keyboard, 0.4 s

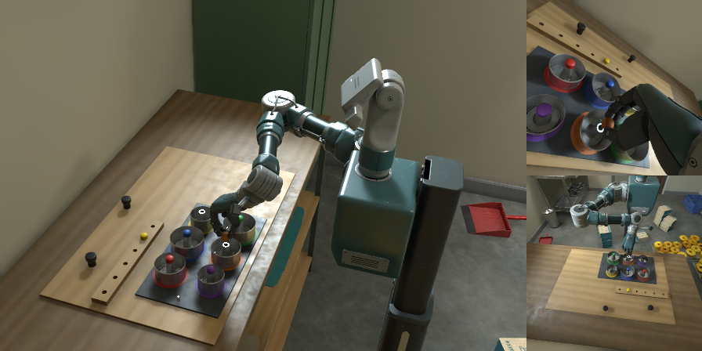R -61 1025 1183, 0 100 0, -86 0 50, 11, tips 16 29 124, 25 56 126, 7 54 124, -10 41 57, -22 42 51. Base. Camera 1135, 2 58 82, 100 -4 0

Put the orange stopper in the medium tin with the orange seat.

> d3 f4 x11 thumb -1 -7 3 index 0 3 1 middle 0 4 2 ring 1 1 -1
